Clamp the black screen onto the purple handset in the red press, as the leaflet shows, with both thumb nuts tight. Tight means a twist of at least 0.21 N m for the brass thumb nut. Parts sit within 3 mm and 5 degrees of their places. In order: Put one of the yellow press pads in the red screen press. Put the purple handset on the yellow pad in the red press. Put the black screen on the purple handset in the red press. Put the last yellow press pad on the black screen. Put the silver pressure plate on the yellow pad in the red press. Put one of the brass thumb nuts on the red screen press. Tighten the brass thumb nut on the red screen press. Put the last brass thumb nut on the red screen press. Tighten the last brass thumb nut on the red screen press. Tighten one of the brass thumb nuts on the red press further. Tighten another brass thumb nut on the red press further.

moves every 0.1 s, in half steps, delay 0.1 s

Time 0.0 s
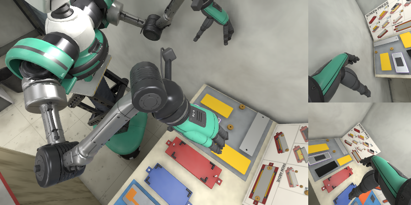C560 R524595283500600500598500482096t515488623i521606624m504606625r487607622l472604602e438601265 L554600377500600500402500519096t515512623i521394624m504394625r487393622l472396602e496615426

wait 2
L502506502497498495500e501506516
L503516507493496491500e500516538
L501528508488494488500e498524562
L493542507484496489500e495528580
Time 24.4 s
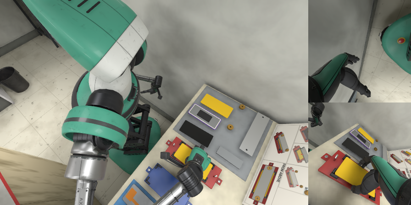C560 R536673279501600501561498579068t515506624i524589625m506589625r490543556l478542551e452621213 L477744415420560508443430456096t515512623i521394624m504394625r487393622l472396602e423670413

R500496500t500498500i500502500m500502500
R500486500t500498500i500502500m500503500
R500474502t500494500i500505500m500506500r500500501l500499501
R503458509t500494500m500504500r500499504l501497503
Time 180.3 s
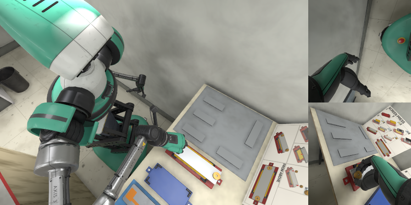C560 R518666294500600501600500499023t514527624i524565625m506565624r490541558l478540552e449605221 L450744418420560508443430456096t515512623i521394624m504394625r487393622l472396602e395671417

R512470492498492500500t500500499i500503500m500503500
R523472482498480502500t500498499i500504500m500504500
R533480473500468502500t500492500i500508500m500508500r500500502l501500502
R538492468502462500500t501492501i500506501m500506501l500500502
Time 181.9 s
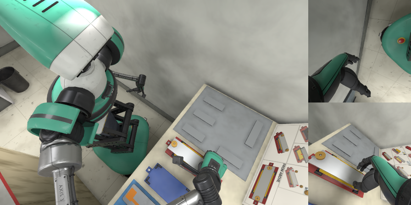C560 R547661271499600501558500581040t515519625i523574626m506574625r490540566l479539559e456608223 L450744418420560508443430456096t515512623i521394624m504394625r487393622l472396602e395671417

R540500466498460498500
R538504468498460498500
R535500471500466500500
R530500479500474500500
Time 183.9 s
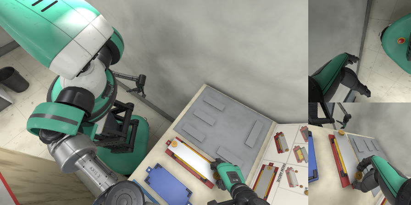C560 R557667263500600501496499600040t515519625i523574626m506574625r490540566l479539559e480613242 L450744418420560508443430456096t515512623i521394624m504394625r487393622l472396602e395671417

hold
R500504500498502500500t500506500i500494500m500495500
R500504500498508500500t500512500i500488500m500489500
R500504498500518500500t500509500i500491500m500491500
R498506498500532500500t501509498i499496499m500498499r500500499
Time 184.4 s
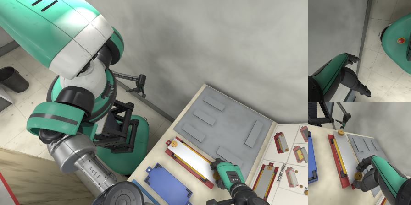C560 R558667263500600500500500600029t514524625i524568626m506567625r490540566l479539559e478613240 L450744419420560508443430456096t515512623i521394624m504394625r487393622l472396602e395671417

R498506500500552502500t504521493i499494497m500496497r500500497l500501498
R498504500498574502500t506530488i498490495m500492495l501500497
R498504502500592500500t508531488i499489496m500490496r500500497l501501497e425480441
R495502503500600498500r500500497l501501498
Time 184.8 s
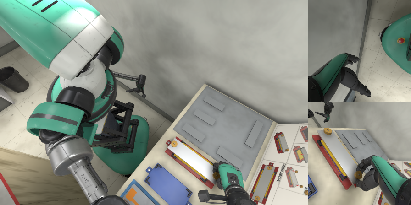C560 R558667262500600499539501592018t507532622i523564624m506564623r490540563l479539557e467611230 L450744418420560508443430456096t515512623i521394624m504394625r487393622l472396602e395670417

R495502505500596498500t511528489i498484495m499488495r500500497l500500498
R495502507500590500500t511528489i497483495m499486495r500500497l500500498
R497502508500584500500r500500497l500500498
R497502508500582500500t512527489i497485495m500488495l500501498e488466498
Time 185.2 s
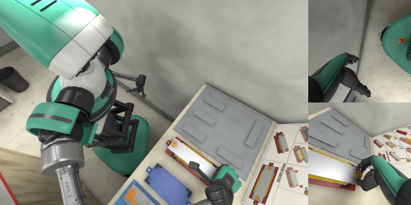C560 R557667262500600500587500548016t507532622i524564624m505563623r491540560l479540554e457605224 L450744418420560508443430456096t515512623i521394624m504394625r487393622l472396602e395670417

R497504508500582500500t512525491i498488496m500490496r500501498l500501498e498484502
R497504508500590500500t512522493i498489497m500491497l500501498e513506506
R497502508500600500500t512521494m500492497e532512515
R499502508498606500500t511519494i497490497r499501499l500501499e548496528
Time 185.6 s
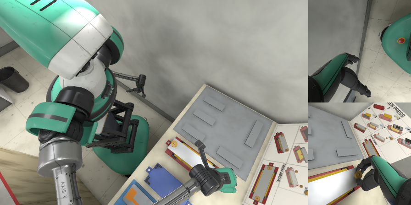C560 R557667262500600500599500490017t508532623i524564625m505563624r491541557l478541552e459604225 L450744418420560508443430456096t515512623i521394624m504394625r487393622l472396602e395670417

R501502508498602500500t510518495m500492497e562490541
R501502508498568500500t509516495i498490497m500493497r499501499e549490535
Rt508516495i499488496r500502499
R501502506500506502500i499487496
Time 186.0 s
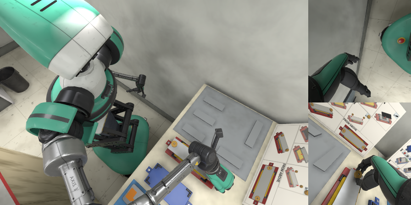C560 R557667263501600500578499437018t510532623i523566625m505563624r490542556l478542551e467603231 L450744418420560508443430456096t515512623i521394624m504394625r487393622l472396602e395670417

R501502506t508518495i498486496m501492497
Rt508519494
Rt506516495i498488496m500493497
R503498507500496500500t502506499i499496499m499497499
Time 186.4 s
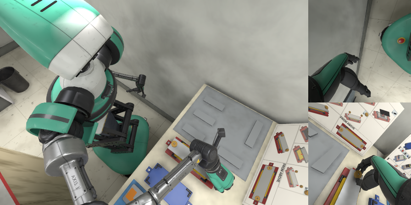C560 R557667262500600499577500436018t510532623i524565625m506563624r490543556l478542551e467603231 L450744418420560508443430456096t515512623i521394624m504394625r487393622l472396602e395670417

R505494505500492500500t500499500i500501500m499500500
R505492505500480498500t500499500m500501500
R503494505502466498500t501499500i500502500m500502500
R502496502502440500500t501499500i500503500m500502500
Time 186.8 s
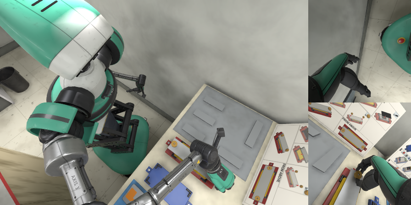C560 R558666263500600499583499444022t509528624i524566625m505565625r490543556l478542551e465603229 L450744418420560508443430456096t515512623i521394624m504394625r487393622l472396602e395670417

R500498500500416500500t502495500i500506500m500504500r500499501l500500501
R500498500500406500500t504493500i500504500m501506500r500498504l501498503e454510472
R498500498502406500500t505494500r500499503l501497504
R500500498502410500500i500501500r500499506l500499504
